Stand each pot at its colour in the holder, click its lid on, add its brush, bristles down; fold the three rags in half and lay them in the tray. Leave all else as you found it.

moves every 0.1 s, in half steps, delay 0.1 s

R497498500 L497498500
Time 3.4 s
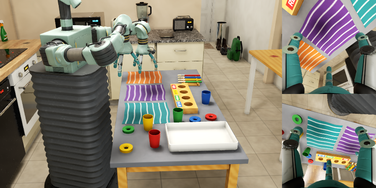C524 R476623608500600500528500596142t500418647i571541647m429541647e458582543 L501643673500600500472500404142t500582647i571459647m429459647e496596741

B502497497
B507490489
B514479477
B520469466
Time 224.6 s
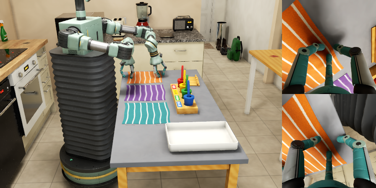C524 R474682742500600500448500586050t500467646i529516646m472517646e470617672 L531681741526596500596474501028t500522647i519489647m481489647e508618810

Lm494496502
hold
hold
hold
Rt500500499
hold
hold
Rm495500501
hold
hold
Rt500500501
hold
hold
hold
R499502499
Lm494496502
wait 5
Rm496500501
hold
hold
Li505498502
Rm497500501
hold
hold
Li504498501
hold
Lt500499500i502499501m497498501
Lt500495498i494503498m505503498
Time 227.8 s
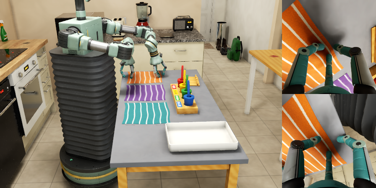C524 R474682742500600500449500586050t500467647i529516646m471516647e470617672 L531681741526596500596474501028t500522647i520489647m481489647e508618810

R501502499 L494504500t500489496i486508494m513507494
Lt500484493i480512489m520511489
Lt500504502i503498502m497498502
hold
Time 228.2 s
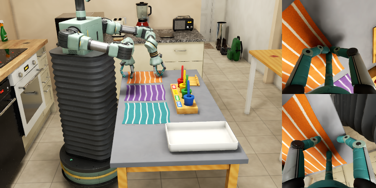C524 R474682742500600500449500586050t500467647i529516646m471517647e470617672 L531682741526597501597474501002t500511643i507497641m493496641e508619810

hold
Lt500503501i506496502
Li505497502m495497502
Rm497499502 Li505497502m495497502
Li505497502m495497502
Li506496503m494497503
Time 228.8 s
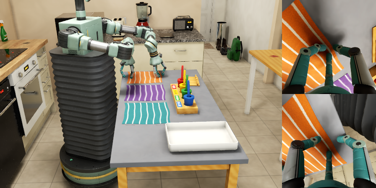C524 R474682742500600501449500586050t500467647i529516646m472516647e470617672 L531681741526596500596474501022t500520647i516491646m484491646e508619810

Rt500500499 Lm494496503
Rm496500501
Li506496502m494496502
hold
Rm495500500 Li506496502m494496502
Rt500500501
Lm494497503
Rm495500501 Li506496503
hold
Lm493496503
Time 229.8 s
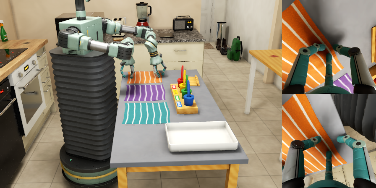C524 R474682742500600500448500586050t500467647i529516646m471516646e470617672 L531681741526596500596474501025t500520647i518490647m482490647e508618810

hold
Rt500499500 Li506497502
hold
hold
hold
Rt500498501 Lm493496502
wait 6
Rm497501501
Lm494497502
hold
hold
Rt500497500
hold
Rm498502502
Rt500498501
Rt500499501
hold
hold
Rt500501500
Rm497502501
hold
Rm497501500 Lm495497503
hold
Rt500501499 Lt500498500i502499501m499499502
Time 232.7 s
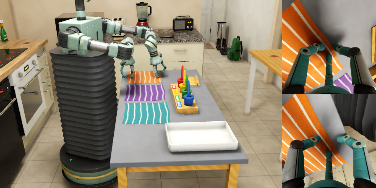C524 R474682742500600500449500586051t500466647i529516646m471517647e470617672 L531681741526596500596474501025t500520647i519490647m482490647e508618810

Lt500495498i494503498m505503498
R499502499t500502499 L496504501t500489495i486508493m513507493
Rt500502500 Lt500501500i498500500m501500500
Lt500504502
hold
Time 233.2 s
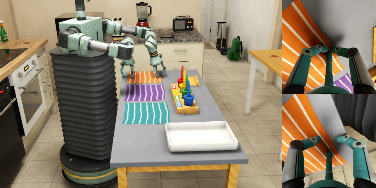C524 R474682742500600500449500586050t500467646i529516646m471517646e470617672 L531682741526597500597474501011t500515645i511494644m489494644e508619810

Li505497502m495497502
Li505497502m495497502
Li505497502m495497502
Li505497502m494497502
Rm497500501
Li505497503m494496503
Li505497503
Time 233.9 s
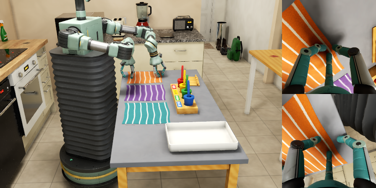C524 R474682742500600500449500586050t500467646i529516646m471517646e470617672 L531681741526596500596474501019t500518646i515491646m485491646e508618810

Lm494496503
Li506497502
Rm497499501 Li506496502
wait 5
Lm494496502
hold
hold
Lm494496503
hold
Rm497499501
hold
Li505497502
hold
hold
hold
hold
Rm497498501
hold
Li504497502
hold
Rt500500501
Rm497499501
hold
hold
hold
Li503498502
Rt500500499
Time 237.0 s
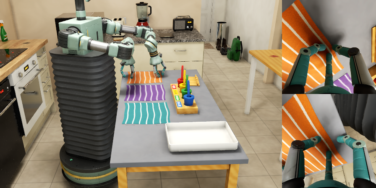C524 R474682742500600501449500586050t500467646i529516646m471516647e471617672 L531681741526596500596474501021t500519647i516491647m484491647e508618810

hold
Rm498500500
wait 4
Li501499501m498498501
L496504498t500495498i494504497m506503497
R499502499m498501501 Lt500489495i486508492m514508492
Rt500500501 L496502498t500484492i479512487m521512487
Li483509490
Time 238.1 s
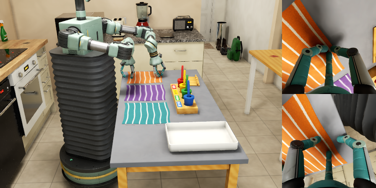C524 R474682742500600501449500586050t500467646i529516646m471517646e470617672 L530682741526597501597474501000t500509642i506497641m494497641e508619810

R499502499 Lt500508505i509494506m492494506
Lm491494506
Lt500507503
hold
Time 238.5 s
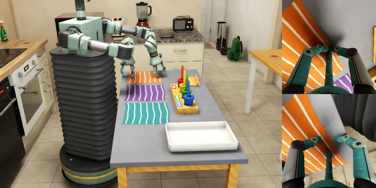C524 R474682742500600500449500586050t500467647i529516646m471517647e470617672 L530682741526597500597474501012t500516647i511493645m488493645e508619810

L497500500t500501500m496498502
Rt500499500 Li504497501m496497501
Li505497502m496497502
Li506497502m495497502
Rm498500501 Lm495497502
Li506497503
Rt500499500 Li506497503m495496503
Li506497503m495496503
Li507497503
Rt500499500
Li506496502m495496502
R499502499
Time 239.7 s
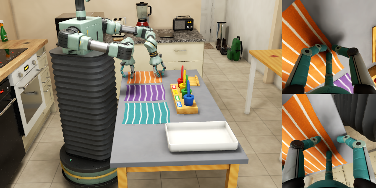C524 R474682742500600501449500586050t500467646i529516646m472516647e470617672 L530681741526596500596474501018t500517647i514492647m486491646e508618810

Li506496503
Lm494496503
Li506497503
hold
hold
Rt500499501
Li506496502
hold
hold
hold
hold
Li505497502
hold
Rt500499500m497501500 Li504497502
hold
hold
Lm494497502
hold
hold
Li503497502
hold
Rm498500501
hold
Lm495497502
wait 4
Lm496497502
Lt500498500i500499501m499499502
Rm497501502 Lt500495498i493503497m506503497
R501502499 L496504498t500487494i484509491m516509491
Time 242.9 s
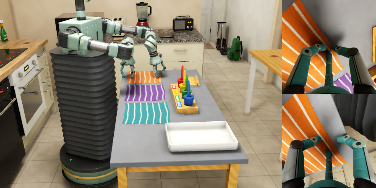C524 R474682742500600500449500586050t500467646i529516646m471516646e470617672 L530681741526597500597474501017t500516647i515492647m486492647e508618810

Lt500500501i499500500m501500500
Lt500504502
hold
Li505497503m495497503
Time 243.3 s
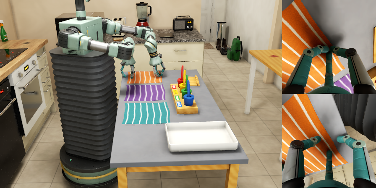C524 R475682742500600501449499586050t500467647i529516646m473517647e470617672 L530682741526597500597474501007t500514646i509495645m491495645e508619810

Rm495500501 Li505497503m495497503
Li505497503m495497503
Li506497502m494496502
Li506496502m494496502
Rm495500501 Lm494496503
Rm494500501 Li506496503m494496503
hold
R499502499 Li506497503
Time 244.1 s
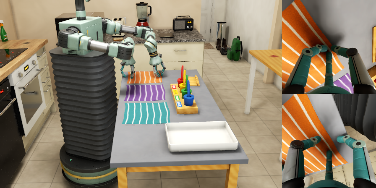C524 R475682742500600500449500586050t500467647i529516646m472517647e470617672 L530681741526596500596474501013t500515646i512493646m488493646e508619810

Lm494496503
Rm494500501 Li507496503
hold
Lm493496503
Rm494500501
Li507496503
hold
Rm494500501 Li507497503m493496503
Rt500500501
hold
Rm494501501
Li507496503
Rm496501501
Rt500499500m497501501
Li507496504m493496504
hold
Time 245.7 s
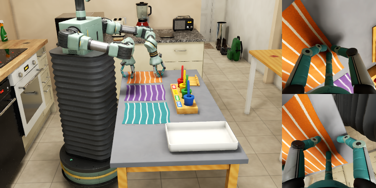C524 R475682742500600500449500586051t500467647i529516646m470516647e471617672 L530681741526596500596474501014t500515646i513492647m487493647e508618810

Rm498502500
L496504501m493496503
hold
Rt500499500m499502501
R499502499500500500500 Li507496502
Lm493496502
Rt500499500m500502501
hold
Li505497502
hold
R496502498
Rm500501501
hold
Rt500499500
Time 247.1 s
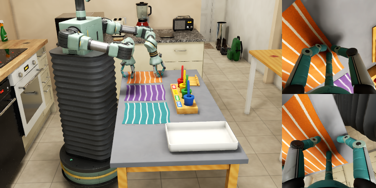C524 R475682742501600501449500586051t500466646i529516646m471516647e470617672 L530681741526596500596474501015t500515646i514492647m486492647e508618810

Lm494496502
Rm501502501 Li504497502m495496502
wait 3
Rt500501500 Lt500497501i500500502m500499502
Lt500496500i496502500m503501500
R499502499m501502500 L493504498t500495500i495502500m505502500
Lt500495500i494503500m506502500
R501502499 Lt500495500i494502499
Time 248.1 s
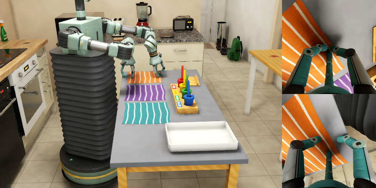C524 R475682742501600501449500586050t500467646i529516646m471517647e470617672 L530681741526597501597474501008t500510647i512495647m489495647e508618810

L496504498t500495500i493502499m506502499
Lt500495500i493502499m506502499
Lt500494499i493502499m506503499
Lt500493499i497500499m506503499
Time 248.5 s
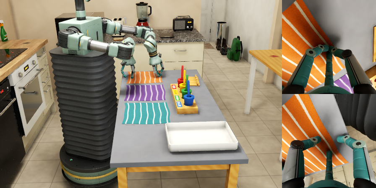C524 R475682742500600500449500586050t500467646i529516646m472517647e470617672 L529681741526597500597474501001t500506648i509497648m492496648e508618810

Lm507503498
Lt500495498i494501498m505502498
Rt500499501 Lt500488493i485507492m514507492
Rm499500501 Lt500478486i472514481m526515481
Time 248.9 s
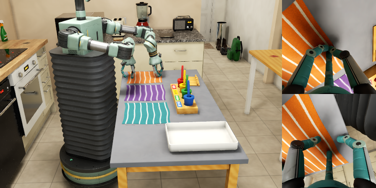C524 R475682742500600500449500586050t500467646i529516646m472517646e470617672 L529681740526596500596474501000t500505649i509496648m493496648e508618810

Lt500469477i463520466m536521466
R499502499 Lt500467474i462522462m538522461
Rt500498500
hold
Li464523462
Rm499500500
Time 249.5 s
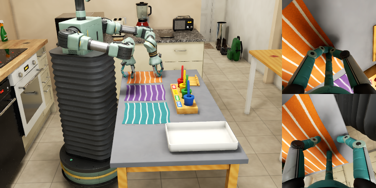C524 R475682742500600500449500586050t500467647i529516646m472517646e471617672 L529681740526596500596474501000t500504648i505495647m494496647e508619810

hold
Rm498499500
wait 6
Rm498499501
hold
hold
hold
Rm497499501
hold
Rt500500501
hold
hold
hold
hold
Rt500500499
hold
hold
hold
Rm497499500
hold
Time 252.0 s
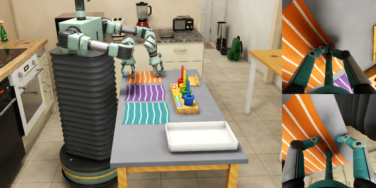C524 R475682742500600500448500586050t500467646i529516646m471517646e471617672 L529681740526596500596474501000t500504648i505496647m494496647e508619810

hold
hold
hold
Rt500500501
Ri500501500
hold
Rm498500501
Rm499500501
hold
hold
Rm499501501
Rm500501501
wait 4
Rt500499499m500502500
hold
hold
hold
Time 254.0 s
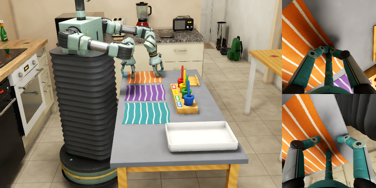C524 R476682742500600500449500586051t500466646i528517646m471516646e471617672 L529681740526596500596474501000t500504648i505496647m494496647e508619810

Rm500502500
hold
hold
Rt500501501m501502501
Ri500499500
hold
hold
hold
hold
hold
hold
hold
Rm501502500
hold
hold
Rt500499500
hold
hold
hold
hold
hold
hold
Rm502502500
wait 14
Rm502501501
hold
hold
hold
Rm501502500
hold
hold
hold
hold
hold
Rt500500499
hold
hold
hold
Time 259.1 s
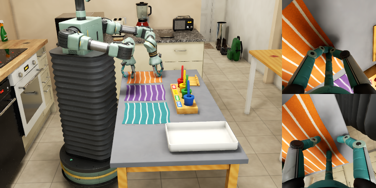C524 R476682742501600500449500586050t500467647i529516646m472517647e471617672 L529681740526596500596474501000t500504648i505496647m494496647e508619810

Rt500500501
hold
hold
hold
hold
hold
Rm500502500
hold
hold
hold
hold
hold
hold
hold
hold
hold
hold
hold
hold
hold
hold
hold
Rm500502501
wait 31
Rt500499500
hold
hold
hold
hold
hold
R496496498 L497498503
R496488498t500495500i504503500m496504500 L497492503t500469476i464522464m537522463
R496486498t500486500i511507500m487510500 L500488503t500486488i479514481m522513480
R494486500t500480500i518511500m480512499 L501486501t500518500i512495499m489495499
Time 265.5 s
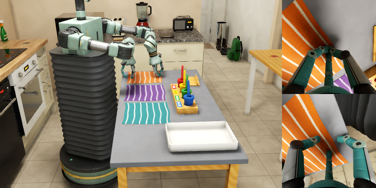C524 R475681742500600500449500586056t500463647i531518646m469519647e471616672 L529681741526597500597474501000t500504647i505495647m495496648e508618810

R493490498499500501500t500481500i518510500m482509499 L500488500499500501500t500550500i541477500m459477500
R493492498500500503500m489504500 L500490500t500547501i540477502
Rt500495500m496501500 L501494499500500503500t500534498i533481499m467480499
R494496500500500503500 L503496500t500513498i516491498m484491498
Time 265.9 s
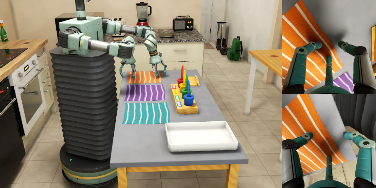C524 R475680742499600500449500586099t500442647i549528647m450529647e471616672 L530679741525597500597475501078t500550648i539477648m460477648e508617811

R494496500500500503500 L503496500501500501500
R493496498 L503496500
R493496498500500503500 L503494500501500501500
R493496498 L503496500500500503500
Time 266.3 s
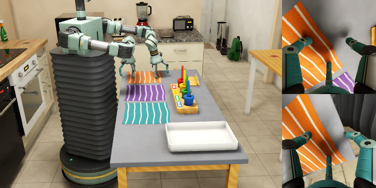C524 R474679742498600500449499586100t500442647i550529647m450529647e471616672 L531679741524597500597476501099t500558647i550471647m450471647e508617810

R494496500
R494496500501500501500 L501496501
R493498501500500503500 L501496501
R492498500 L503494500501500501500
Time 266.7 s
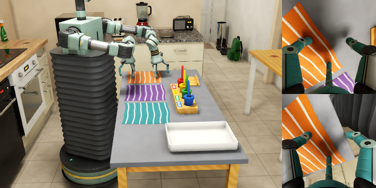C524 R474679742496600500449498586100t500442647i550529647m450529647e471616672 L531679741523597500597477501100t500558647i550471647m450471647e508617811

R492498500500500503500 L503494500500498503500
R493496498 L503496500
R494496500500500503500 L503496500
R494496500 L503496500501500501500
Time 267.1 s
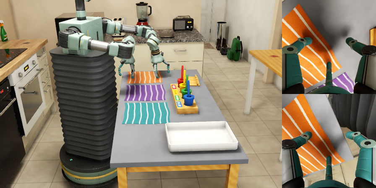C524 R473679742495600500449497586100t500442647i550529647m450529647e471616672 L532679741522598500598478502100t500558647i550471647m450471647e508617811

R494496500500500503500
R493496498 L503496500500500503500
L503496500
R493496498500500503500 L503496500500500503500
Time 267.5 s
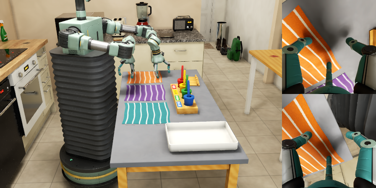C524 R472679742493600500449497586100t500442647i550529647m450529647e471616672 L533679742520598501598480502100t500558647i550471647m450471647e508616810

L501496501
R494496500 L501494501
R494496500500500503500 L503494500
R492496500 L503494500500500503500
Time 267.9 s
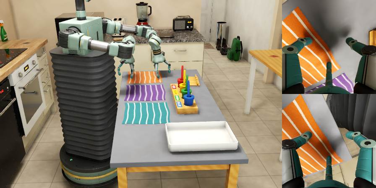C524 R472679742492600500449496586100t500442647i550529647m450529647e471616673 L534678742519598501598481502100t500558647i550471647m450471647e508616810

L503496500
R493498498500500503500 L503496500
R493498498
L501496499501500501500
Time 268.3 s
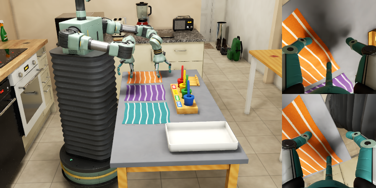C524 R471679742490600499449495586100t500442647i550529647m450529647e471616673 L535678742518598500598482502100t500558647i550471647m450471647e508616810

R494496500 L500496500
hold
L497498500500500500500
hold
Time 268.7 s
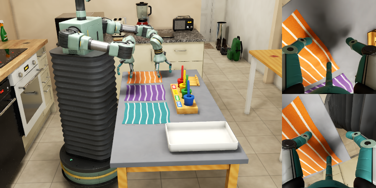C524 R470678742490599499449495586100t500442647i550529647m450529647e471616673 L535678742517599501598483502100t500558647i550471647m450471647e509616810

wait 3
R499502499 L497500497
R497506497 L497502497
R496510498501502501500 L496506496
R496510498 L496506496
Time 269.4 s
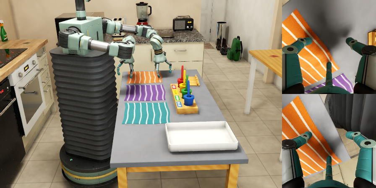C524 R470679742490599499449495586100t500442647i550529647m450529647e471617673 L535679742517599501598483502100t500558647i550471647m450471647e509616810

R496508498 L497508494
R497508500 L499506496
L497504497
R497502500
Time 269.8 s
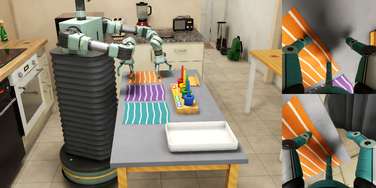C524 R470681742489599500450494586100t500442647i550529647m450529647e470618672 L535680741517599501599483502099t500558647i550471647m450471647e508617809

hold
hold
Rt500502500i498499500m501500500 Lt500498500i498501500m501500500
R499500499m501499500
Rt500507500i493496500m507496500 L496500498t500496500i496502500m504502500
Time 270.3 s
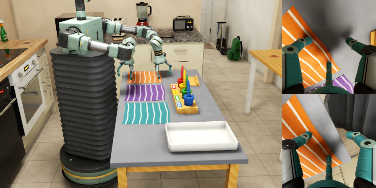C524 R470681742489599500450494586098t500443647i549528647m451529646e470618672 L535680741517599500599483502098t500557647i550472647m450472646e508617809

R499500499t500518499i479488498m522487498 Lt500486499i483509499m517510499
R499500499t500529495i466481492m535479492 Lt500496500i493503500m507504500
Rt500529493i469482490m534480490 Lt500484498i479512496m522512496
Rt500520495i482490494m519489494 L497498500t500507500i508495500m493496500
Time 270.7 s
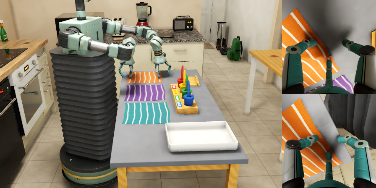C524 R470681742489599500450494586032t500471643i519511641m481511640e470618672 L535681741517599501599483502073t500546646i537478646m462478646e508617809

Rt500490504i515509506m485509506 Li511493501m489493501
Rt500475506i528516508m472516508 Lt500511501i513492501m487492501
Rt500471504i530517506m469518506 Li508495500m491495500
Rt500482501 Li506497500m493496500
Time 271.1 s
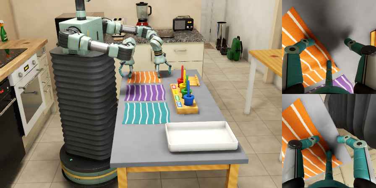C524 R470681742489599500450494586070t500457646i538522647m464521646e470618672 L535680741517598501598483502090t500554647i545474646m455474646e508617809

Rt500485500i509505500m485509500 Li505497500m494496500
Rm486508500 Li505497500
Rt500499500m487507500
R497498500t500502500m488506500 L497498500i505497500
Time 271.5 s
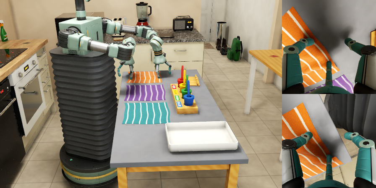C524 R470681742489599500450494586093t500443646i547527647m455526646e470618672 L535680741517599501598483502092t500555647i547473646m454473646e508617809

Rm489506499 Lm494496500
hold
Rt500501500 Li501499500m494496501
Rm498501500
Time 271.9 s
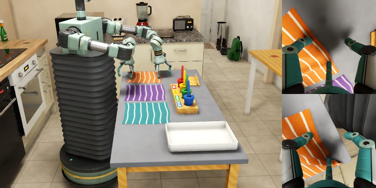C524 R470681742489599500450494586098t500445646i547527647m446531646e470618672 L535680742517599501599483502095t500555647i550471647m453473647e508617809

Rm500500501 Li499500500
R499496499t500497500i504502500m497501501 Li499500500m499499500
R499492499m498501500 Lt500492500i489507500m510506499
R499490499t500497500m499501500 L494500497t500498500i498502500m501501500
R497486500m501499500 Lt500501500i499501500m501501500
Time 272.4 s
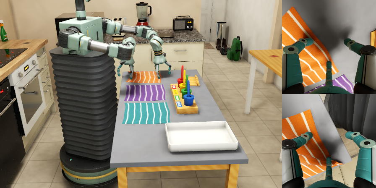C524 R470680742489599500450494586103t500443646i550529647m445531646e470618672 L535680741517599500599483502086t500550647i545474647m456475647e508617809

R497486500m504498500 L494498500t500491499i488507499m513507499
R497486500 Lt500498500i498501500m502501500
R497486497 L494498500t500498500i497501500m503501500
R497486497 Lt500501500i502499500m498498500
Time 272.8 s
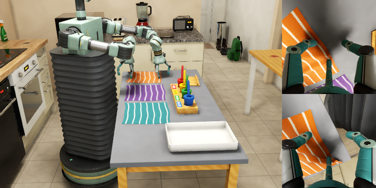C524 R470678742489599500450494586101t500442647i550529647m449530646e471616672 L534681741517599501599483502077t500548647i540477646m460478646e508617809

R497486497 L494498500t500497500i497502500m503501500
R497486500 Lt500492499i490505499m509505499
R497488500 L494498500t500499500i499500500m500499500
R497490500
